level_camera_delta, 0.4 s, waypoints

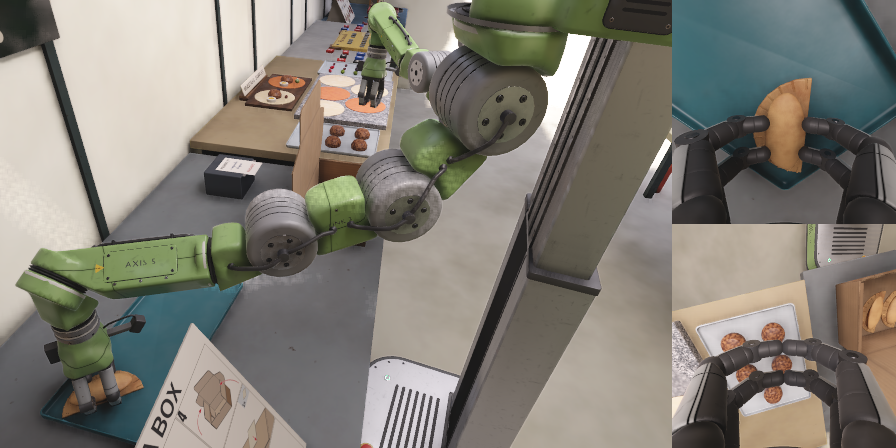R 139 503 1348, -4 99 -13, -34 -14 -93, 0, tips 19 -7 130, 18 6 131, -18 6 130, -18 -7 130. L -352 686 443, -1 100 0, 50 0 -87, 31, tips 18 25 129, 18 -22 129, -18 -22 129, -18 24 130. Base. Camera 697, 4 58 81, 100 -7 0

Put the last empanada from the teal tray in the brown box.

R500500500t500502500i500498498m500497499r500502499 L510502511500519499499t500500500i500502500m500501500r500496499 B500500500
